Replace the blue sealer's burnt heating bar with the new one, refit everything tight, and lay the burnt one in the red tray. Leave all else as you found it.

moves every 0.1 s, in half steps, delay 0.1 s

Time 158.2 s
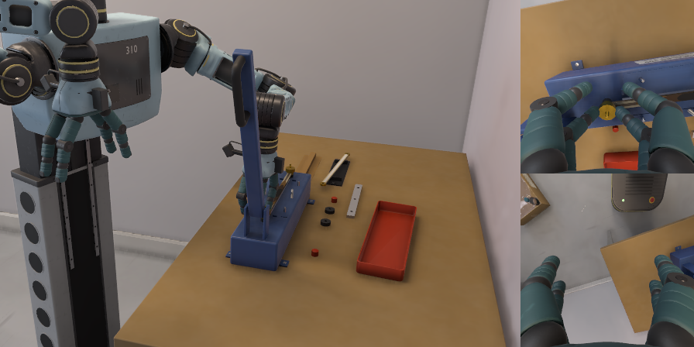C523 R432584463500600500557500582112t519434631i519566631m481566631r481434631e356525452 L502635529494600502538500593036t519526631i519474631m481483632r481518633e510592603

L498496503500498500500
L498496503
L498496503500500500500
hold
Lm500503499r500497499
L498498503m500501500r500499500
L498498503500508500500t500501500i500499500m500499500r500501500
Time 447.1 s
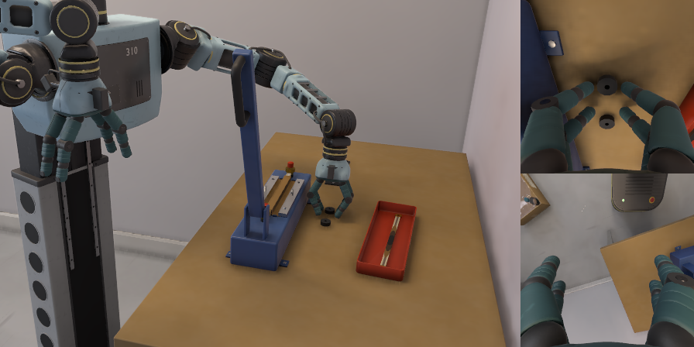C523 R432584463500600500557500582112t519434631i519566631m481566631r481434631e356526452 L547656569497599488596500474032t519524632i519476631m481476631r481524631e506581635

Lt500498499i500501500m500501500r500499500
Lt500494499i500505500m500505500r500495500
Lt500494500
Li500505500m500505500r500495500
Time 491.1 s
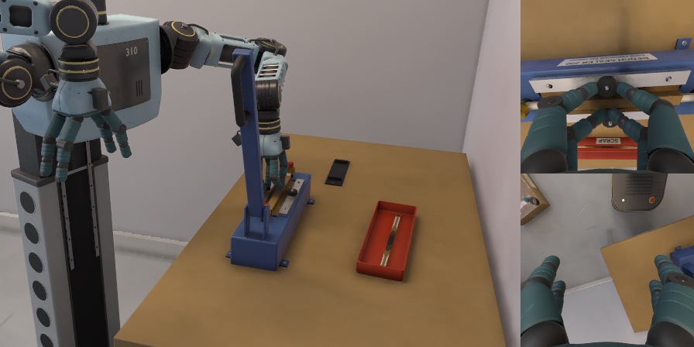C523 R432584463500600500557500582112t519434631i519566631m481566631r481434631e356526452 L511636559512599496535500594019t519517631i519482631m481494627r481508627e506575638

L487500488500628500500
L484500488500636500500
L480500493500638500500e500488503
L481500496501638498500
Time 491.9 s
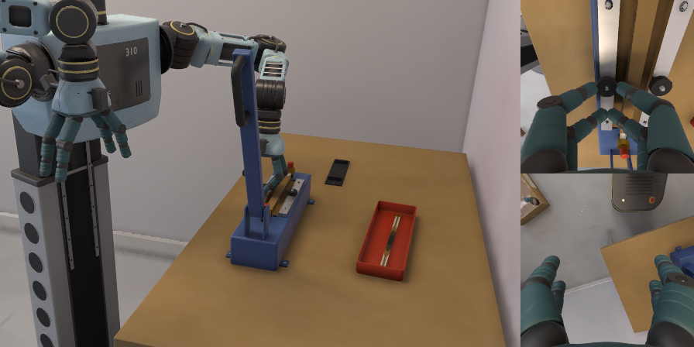C523 R432584463500600500557500582112t519434631i519566631m481566631r481434631e356526452 L505636557495599489594500465019t519517630i519482631m481494627r481508627e506573639

L485500517500638500500
L489500519500638500500
L495500521500638500500
L497500520500638500500e507498490
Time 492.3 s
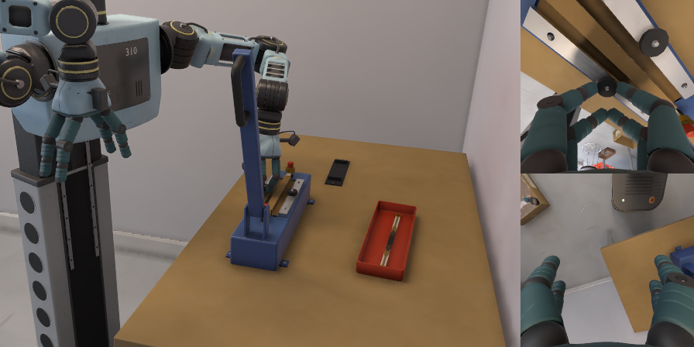C523 R432584463500600500557500582112t519434631i519566631m481566631r481434631e356526452 L502636559489599496536500407019t519517630i519482631m481494627r481508627e506573638

L502500521500638500500e508494489
L506500522498640499500
L510500520500638500500
L513500517500638500500
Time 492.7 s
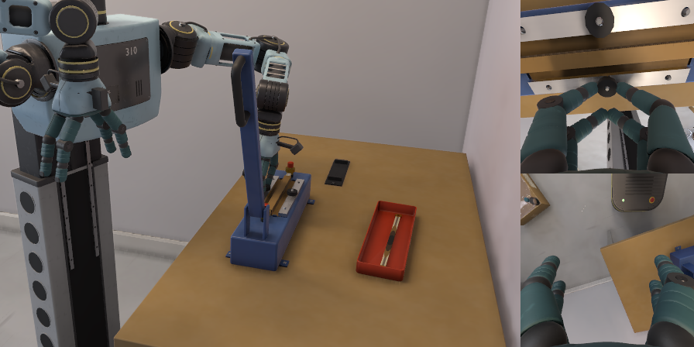C523 R432584463500600500557500583112t519434631i519566631m481566631r481434631e356526452 L502636563489599504464500407019t519517630i519482631m481494627r481508627e507573636

L518500513501638498500
L519500509500638500500
L521500505498638499500
L520500503498638499500
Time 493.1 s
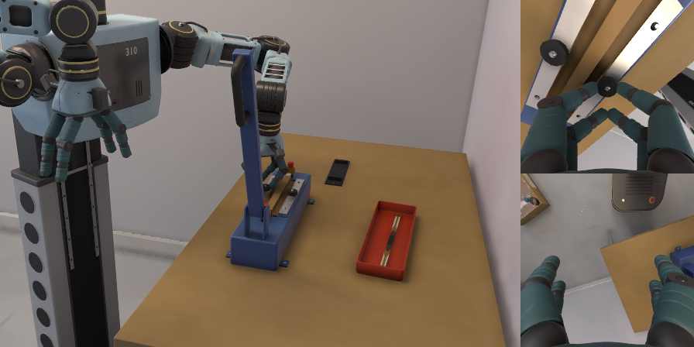C523 R432584463500600500557500583112t519434631i519566631m481566631r481434631e356526452 L505636565496599512403499474019t519517631i519482630m481494627r481508627e508573635

L520498497500638497500e502490501
L518498493501638498500e503488500
L517498487501638498500
L513500485500638500500
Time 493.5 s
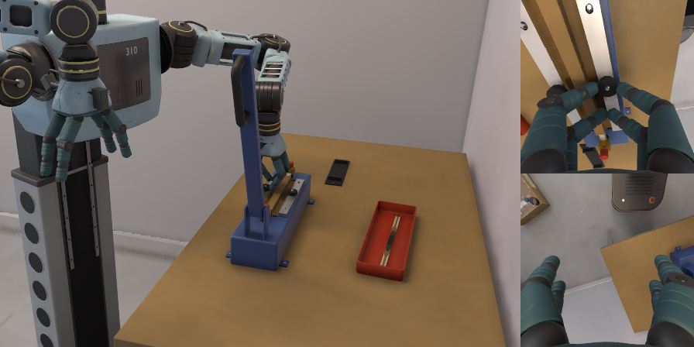C523 R432584463500600500557500582112t519434631i519566631m481566631r481434631e356526452 L509636565506599510416500555019t519518631i519483630m481494627r481508627e508572635

L510500483500638500500
L506498482498632499500
L502498487498592499500
L499498494498548499500
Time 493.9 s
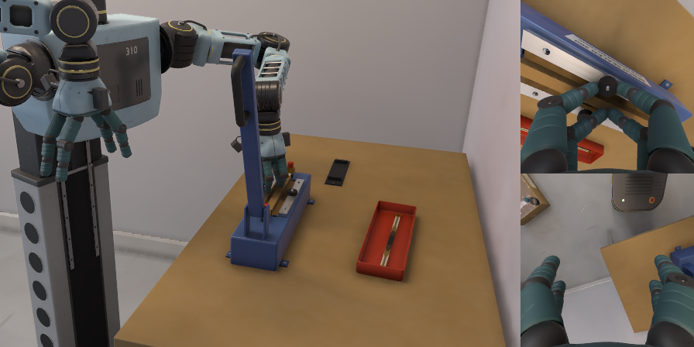C523 R432584463500600500557500582112t519434631i519566631m481566631r481434631e356526452 L511636562512599502482500598019t519518631i519483630m481494627r481508627e508571636

L498500499500514500500
hold
hold
L499494502t500493498i500509497m500501500
L499492502500492500500t500498499i500503499r500499500
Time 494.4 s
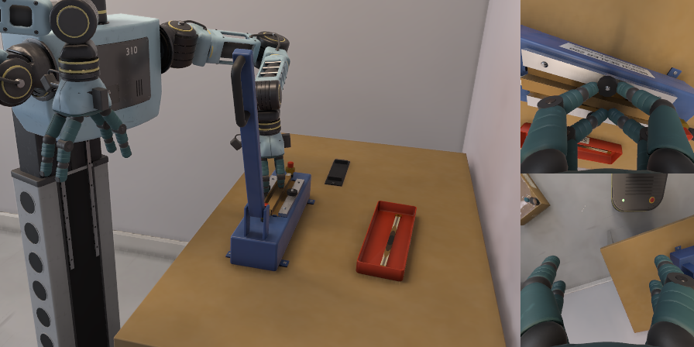C523 R432584463500600500557500582112t519434631i519566631m481566631r481434631e356526452 L511636561512599501494500600019t519518631i519483630m481494627r481508627e507571637

L497492508500454500500t500501500i500499500m500499500r500501500
L495494514500408500500t500503500i500497500m500497500r500503500
L491496516500376500500t500505500i500495500m500495500r500505500
L488498516500364500500t500506500i500495500m500488502r500511502
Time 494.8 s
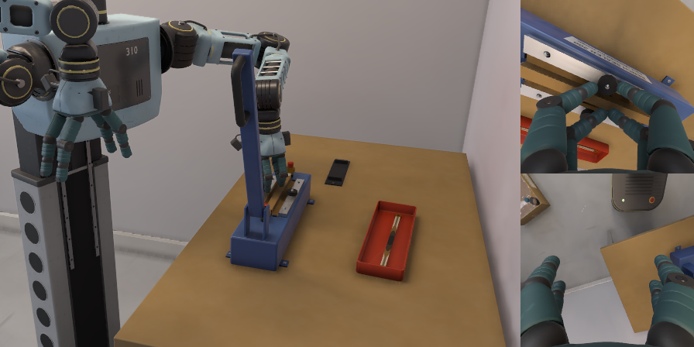C523 R432584463500600500557500582112t519434631i519566631m481566631r481434631e356526452 L511635562511599503471500596023t519520631i519481631m481493627r481509627e508571636

L485498514500362500500t500503500i500497500m500488503r500511503e505502494
L482500511500362500500m500489503r500510503e504500491
L480500507500362500500
L479500505500362500500m500496501r500504501
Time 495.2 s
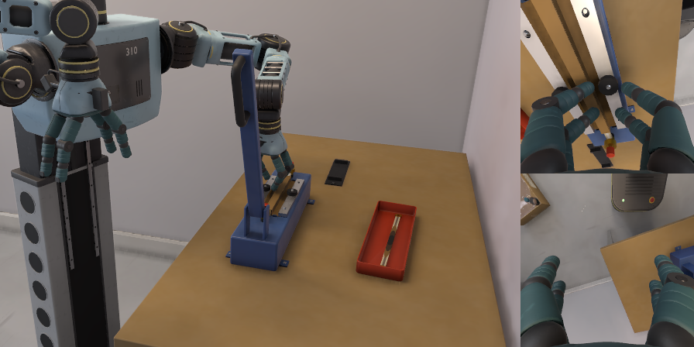C523 R432584463500600500557500582112t519434631i519566631m481566631r481434631e356526452 L509635565505599511410500543032t519524631i519476631m481481630r481520630e508571635

L479498502500362500500
L480500497500362500500
L480498493500362500500m500499500
L483500490500362500500
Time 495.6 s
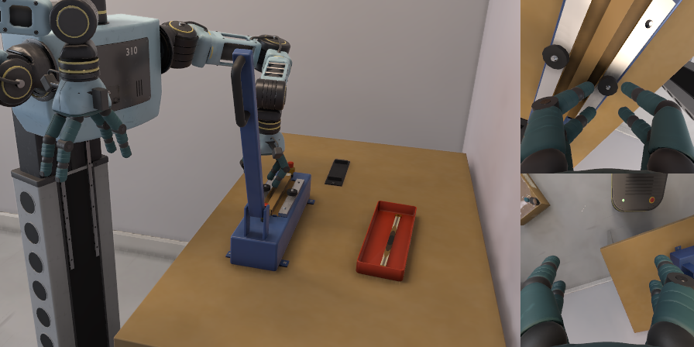C523 R432584463500600500557500582112t519434631i519566631m481566631r481434631e356526452 L505635565496599511408500462032t519524631i519476631m481477631r481523631e508572635

L488498486500360500500
L490500483500360500500e497496508
L494498481500362500500
L499500482500362500500
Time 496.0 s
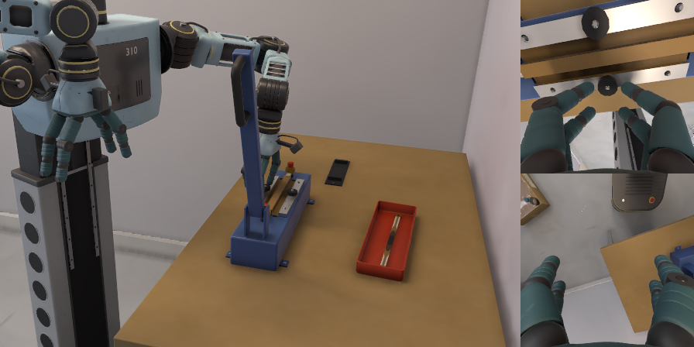C523 R432584463500600500557500582112t519434631i519566631m481566631r481434631e356526452 L502635562489599504468500405032t519524631i519476631m481477631r481523631e507573636

L502500484499362502500
L505500484499362502500
L509498484500362500500
L512498487500362500500
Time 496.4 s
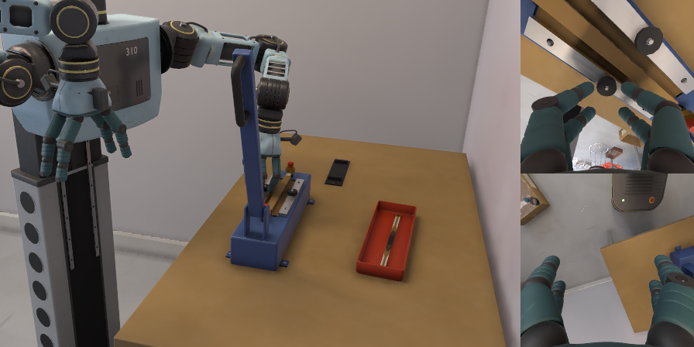C523 R432584463500600500557500582112t519434631i519566631m481566631r481434631e356526452 L503635559489599494549500413032t519524631i519476631m481476631r481523631e506573638

L516498492500362500500
L516500495500360500500
L518500499498360499500e499498502
L516500502500362500500e502498501
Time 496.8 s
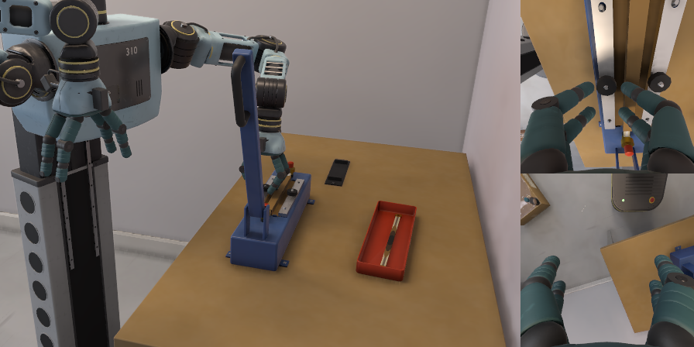C523 R432584463500600500557500582112t519434631i519566631m481566631r481434631e356526452 L506635557497599489598500478032t519524631i519476631m481476631r481523631e505573639

L517500507500362500500
L516500509500362500500
L513502512500362500500
L511504515500368500500
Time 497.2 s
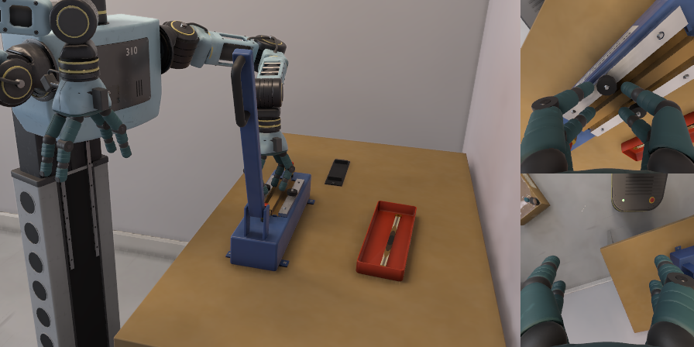C523 R432584463500600500557500582112t519434631i519566631m481566631r481434631e356526452 L509635557507599490581500558032t519524631i519476631m481476631r481523631e506574639

L506504512500408500500
L502502507498452499500
hold
hold
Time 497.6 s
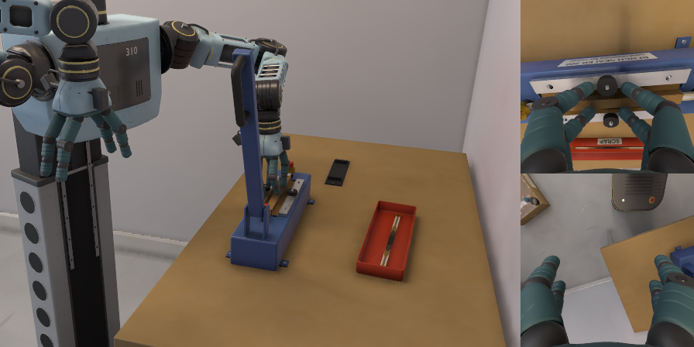C523 R432584463500600500557500582112t519434631i519566631m481566631r481434631e356526452 L511636559511599496533500594032t519524631i519476631m481476631r481523631e506575638

hold
Lt500496500i500505500m500504500r500495500
L496500502
Lt500496500m500504500
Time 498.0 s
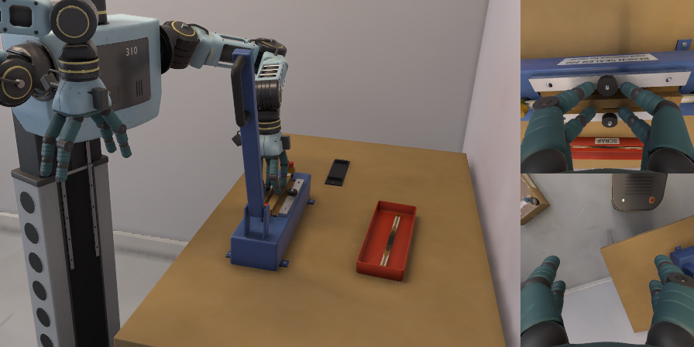C523 R432584463500600500557500582112t519434631i519566631m481566631r481434631e356526452 L511636559512599496532500595028t519522631i519478631m481478631r481521631e506575638

Lt500496500i500504500m500504500r500495500
Lt500496500i500499500m500504500
L497500500502508501500t500495499i500508498m500507498r500492498
L496500495500548500500t500484493i500527488m500524489r500476488
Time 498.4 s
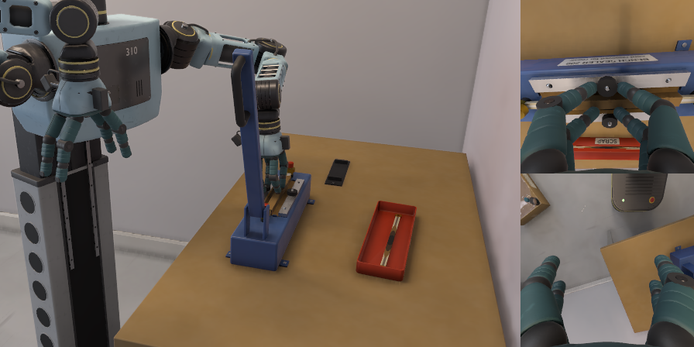C523 R432584463500600500557500582112t519434631i519566631m481566631r481434631e356526452 L511636560511599496532500595022t519519631i519480631m481483631r481516631e506575638

L491500489500592500500t500475486i500540475m500536477r500465476
L487498488501624498500t500477488i500536478m500527482r500474482e500488507
L484498488501636498500t500481491i500532482m500518489r500483489
L480498493500638500500t500482492i500530484m500517490r500484491
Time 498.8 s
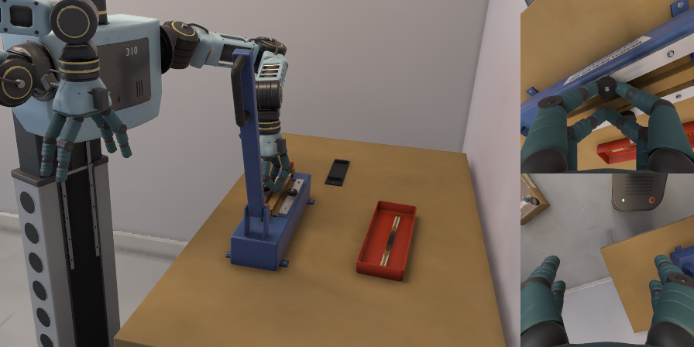C523 R432584463500600500557500582112t519434631i519566631m481566631r481434631e356526452 L509636558508599491577500564017t519516630i519483630m481494626r481504626e506574639

L480498497500638500500t499483492i500529484m500516491r500485491
L479498502500638500500i500529485
L479498505500640500500t500483493m500515491r500485491
L480498507500640500500i500528486
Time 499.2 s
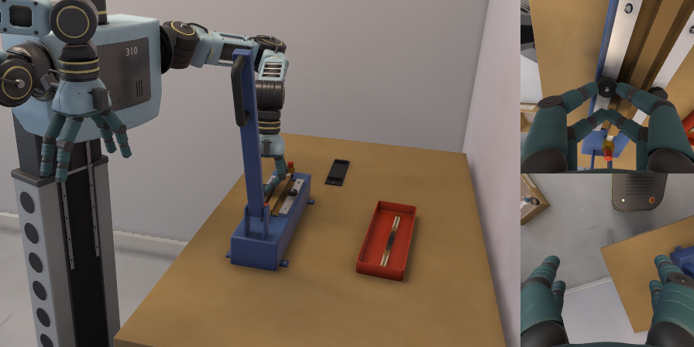C523 R432584463500600500557500582112t519434631i519566631m481566631r481434631e356526452 L506636557498599488599500486018t518517630i519483630m481494626r481505626e505573639

L482498511498640499500m500515492r500486492
L485498517498640499500t500484493e505494494
L489498519500640500500e507494490
L493498520501638498500e508496489
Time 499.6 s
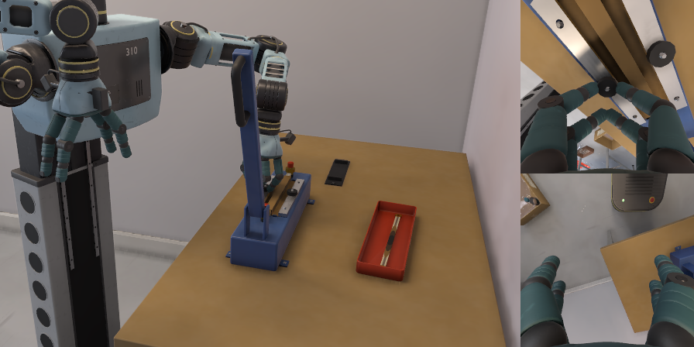C523 R432584463500600500557500582112t519434631i519566631m481566631r481434631e356526452 L503636559490599493555500416018t519517630i519483630m481494627r481505626e506573639

L497498520500638500500e508496489
L502498521500638500500e507500490
L505498521500640500500e507498490
L509498519498640499500
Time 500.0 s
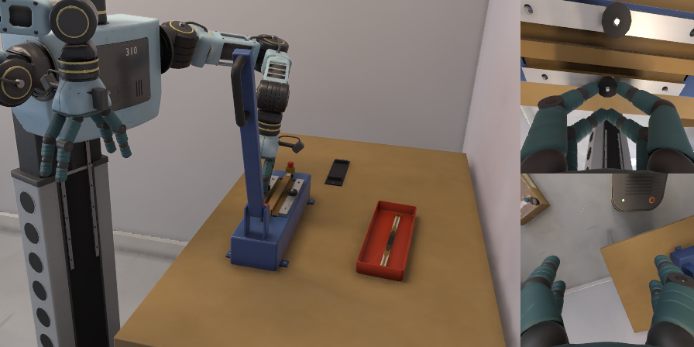C523 R432584463500600500557500583112t519434631i519566631m481566631r481434631e356526452 L502636562488599503474500403018t519517630i519483630m481494627r481505626e507573637

L513498517498640499500
L515498513500640500500
L516498509501638498500
L518498506500638500500
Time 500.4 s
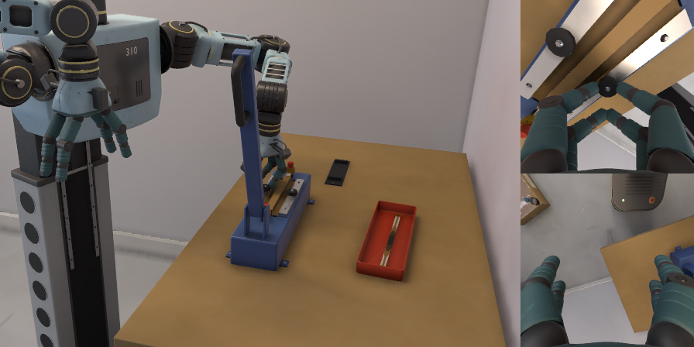C523 R432584463500600500557500583112t519434631i519566631m481566631r481434631e356526452 L505636565494599511410500456018t519517630i519484630m481494627r481505626e508572635

L519498501500638500500
L518498496500640500500
L518498493498640499500
L514498491500640500500e500488507
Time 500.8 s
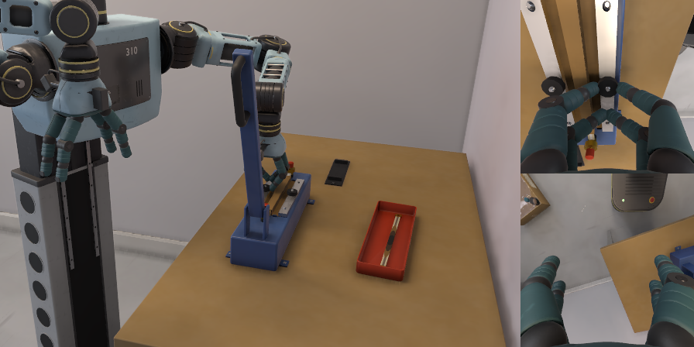C523 R432584463500600500557500582112t519434631i519566631m481566631r481434631e356526452 L508636565504599512407500538018t519517630i519484630m481494627r481505626e508572635

L512498487500638500500
L507498483500638500500
L505498484500632500500
L501498488500594500500
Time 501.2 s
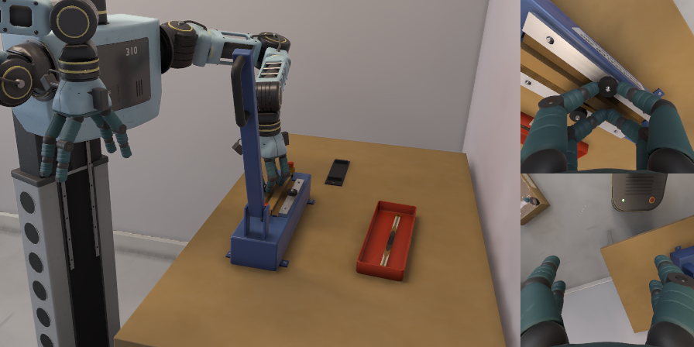C523 R432584463500600500557500582112t519434631i519566631m481566631r481434631e356526452 L511636562511599504466500594018t519517630i519484630m481494627r481505626e508571636

hold
hold
hold
hold
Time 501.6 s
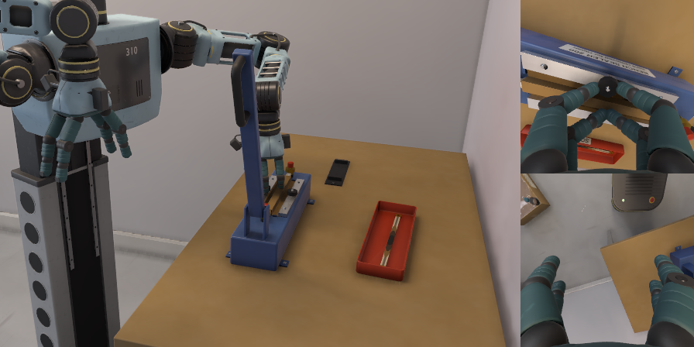C523 R432584463500600500557500582112t519434631i519566631m481566631r481434631e356526452 L511636561512599501497500600018t519517630i519484630m481494627r481505626e508570636

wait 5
L498494503t500491497i500515494m500508496r500493496
L498490503500494500500t500501500i500501500m500499500r500499500
L496490509500454500500t500502500i500498500m500498500r500502500
L494492515500410500500t500504500i500497499m500496500r500504500
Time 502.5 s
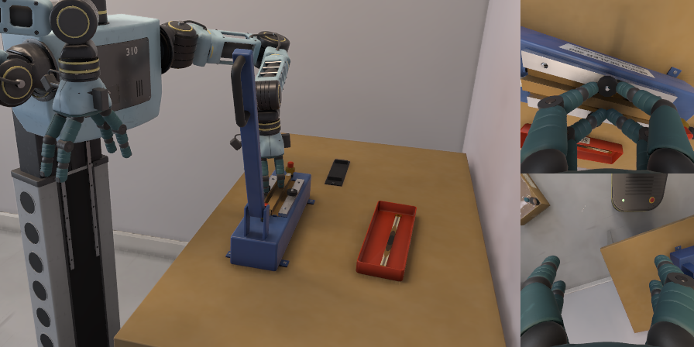C523 R432584463500600500557500582112t519434631i519566631m481566631r481434631e356526452 L511636561512599501494500600021t519519630i519481631m481492627r481506627e508570637

L491496519500376500500t500504500i500497499m500497500r500504500
L490500517500364500500t500502500
L487500515500362500500m500494501r500507501e504504491
L482500511500362500500i500498501m500491503r500510503e504500491
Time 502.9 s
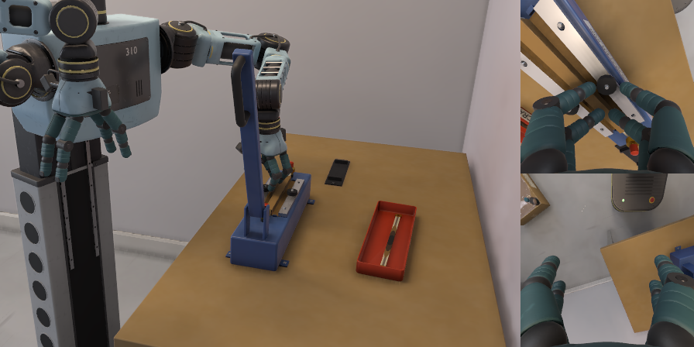C523 R432584463500600500557500583112t519434631i519566631m481566631r481434631e356526452 L510635564508599509429500571028t519522630i519478630m481489627r481510627e508571636

L480498507500362500500t500501501m500490503r500511504
L479498505500360500500m500492503r500509503
L479500502500360500500m500494502
L480500497500362500500
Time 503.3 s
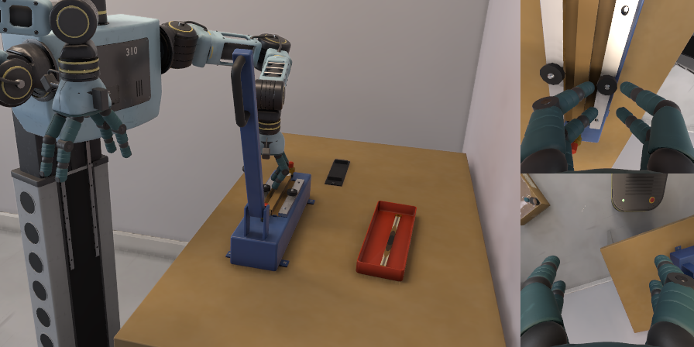C523 R432584463500600500557500582112t519434631i519566631m481566631r481434631e356526452 L506635565499599512400500494030t519523631i519476631m481479630r481521630e508572635

L480500493500362500500r500502501
L484498488500362500500
L486500485500362500500t499501500
L489498485500362500500e496496509
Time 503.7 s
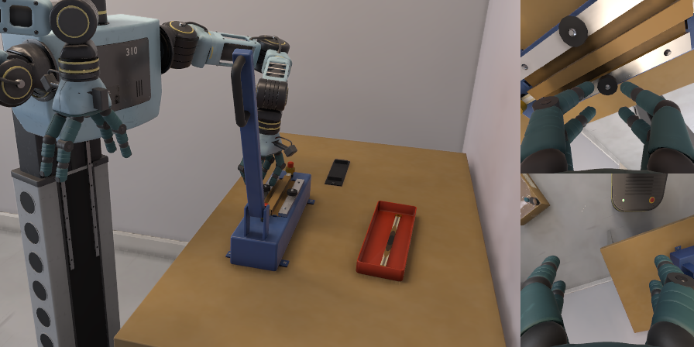C523 R432584463500600500557500582112t519434631i519566631m481566631r481434631e356526452 L503635564490599507438500422031t519523631i519476631m481477631r481523631e508573636

L493500482500360500500
L497498483500360500500
L501500481500360500500
L505500484500362500500
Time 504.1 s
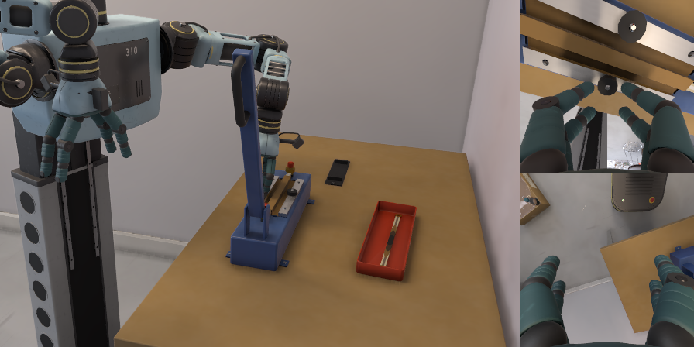C523 R432584463500600500557500582112t519434631i519566631m481566631r481434631e356526452 L502635560488599498518500402032t518524631i519476631m481477631r481524631e507572637

L509498484500362500500
L512498487500362500500
L516498492500362500500
L516500495498362499500e498496503
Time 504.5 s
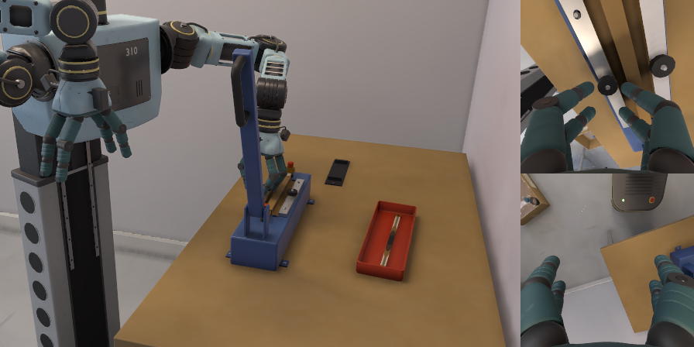C523 R432584463500600500557500582112t519434631i519566631m481566631r481434631e356526452 L504635557494599490585500448032t518524631i519476631m481477631r481524631e506573639

L518500499498362499500
L519500501500360500500
L518500506500360500500
L516500509500360500500
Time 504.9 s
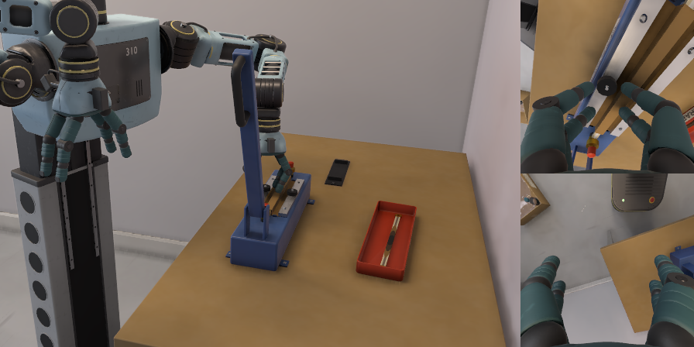C523 R432584463500600500557500582112t519434631i519566631m481566631r481434631e356526452 L508635557504599489596500529032t518524631i519476631m481477631r481524631e505573639

L512502514498362499500
L511504515498370499500
L506504512500408500500
L502502507500452500500
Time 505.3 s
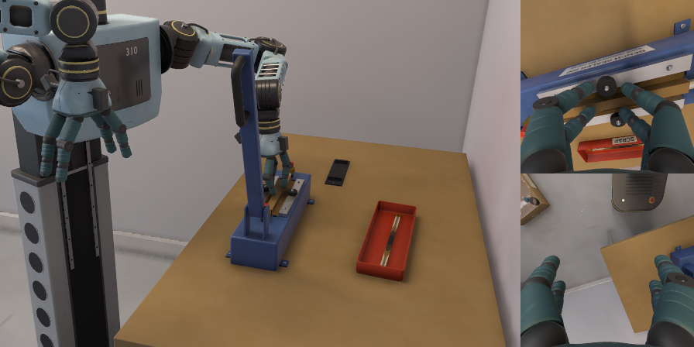C523 R432584463500600500557500582112t519434631i519566631m481566631r481434631e356526452 L510636559511599495545500589032t518524631i519476631m481477631r481524631e506574639

hold
hold
hold
Lt500495500i500506500m500505500r500494500
hold
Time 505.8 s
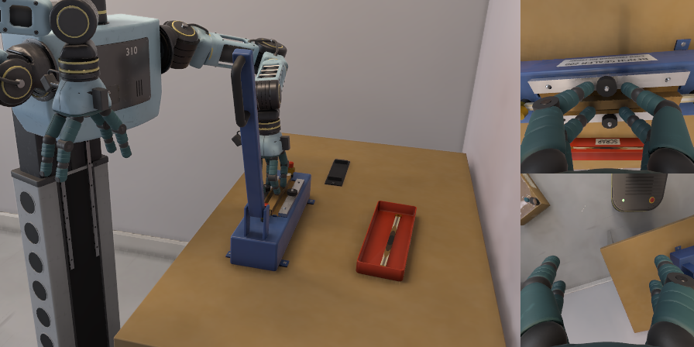C523 R432584463500600500557500582112t519434631i519566631m481566631r481434631e356526452 L511636560511599496533500594031t518524631i519477631m481477631r481523631e506575638

L498500499t500495500i500506500m500505500r500494500
Lt500495500i500501500m500505500r500496500
Lt500496498i500509497m500507497r500492497
L497500500500508500500t500487495i500521491m500519492r500480491
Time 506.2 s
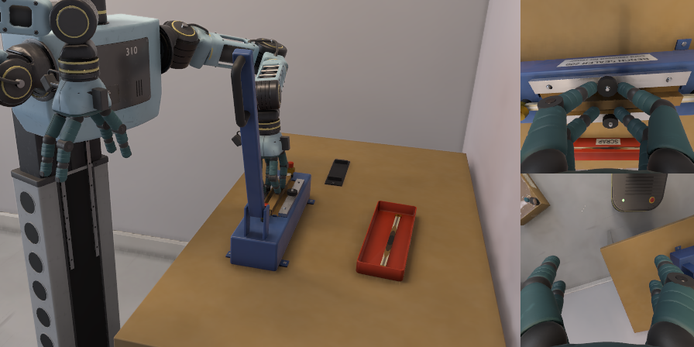C523 R432584463500600500557500582112t519434631i519566631m481566631r481434631e356526452 L511636559511599496533500594022t518519631i519481632m481483631r481517631e506575638

L495500496500546500500t500480490i500532483m500528484r500472484e500490503
L491498491500592500500t500481492i500530485m500522488r500479488
L487498488500624500500m500517491r500484491
L483498490500636500500t501481492i500531484m500517490r500483490
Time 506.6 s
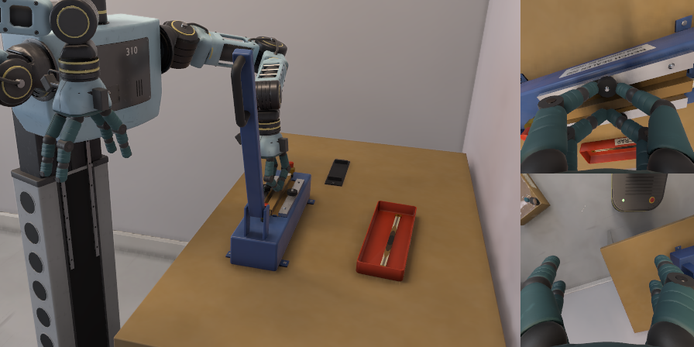C523 R432584463500600500557500582112t519434631i519566631m481566631r481434631e356526452 L510636558509599493563500578018t518517630i519483631m481494626r481505626e506574638

L480498493500638500500i500530485m500517491r500483491
L480498497500640500500
L479498502500640500500t500482493i500529486m500515492r500485492
L479498505500640500500t500483493i500528486
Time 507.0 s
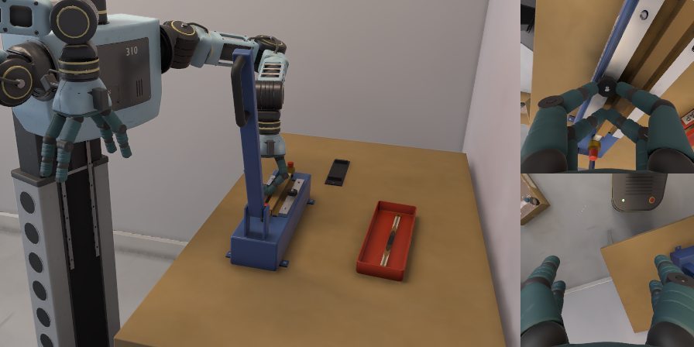C523 R432584463500600500557500582112t519434631i519566631m481566631r481434631e356526452 L507636556502599488599500516018t519517630i519483631m481494627r481505627e505573639

L480498510500638500500t500484494i500527487m500514492r500486492e505490496
L483498513500638500500i500526488m500513493r500487493e506492495
L485498517500638500500t500485494i500525488r500488493
L489498519500640500500i500525489m500512494r500489494
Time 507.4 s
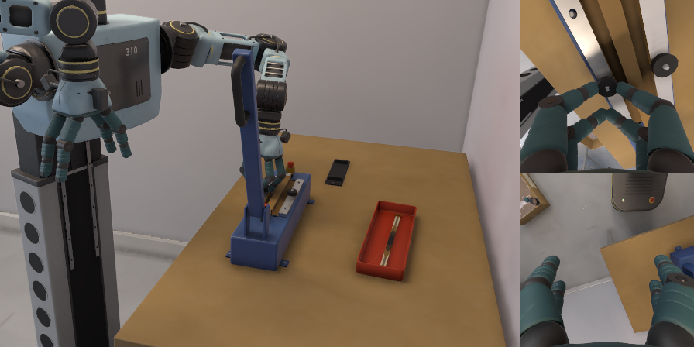C523 R432584463500600500557500582112t519434631i519566631m481566631r481434631e356526452 L503636558491599492570500429018t519517630i519483631m481494627r481505627e506572639

L493498520500640500500i500524489m500511494
L496498522500640500500t500486495
L502498521500640500500
L505498521500638500500i501523490m500511495r500490495
